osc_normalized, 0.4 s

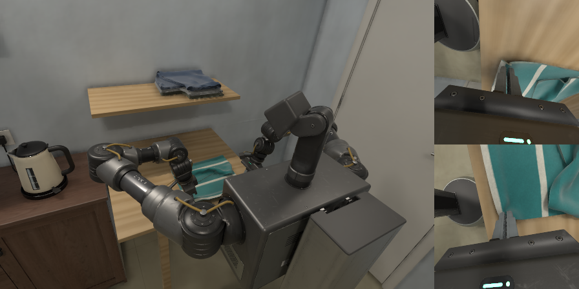R 445 -141 853, 3 38 -93, 100 4 5, 3. L 442 138 851, 5 -24 -97, 100 0 5, 5. Base. Camera -255 422 1623, 73 -41 -54, -45 -89 7

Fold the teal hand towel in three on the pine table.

[0.023, -0.005, 0.171, 0.004, -0.085, -0.020, 1.00, 0.035, -0.001, 0.175, -0.004, -0.086, 0.003, 1.00, 0.000, 0.000, 0.000]
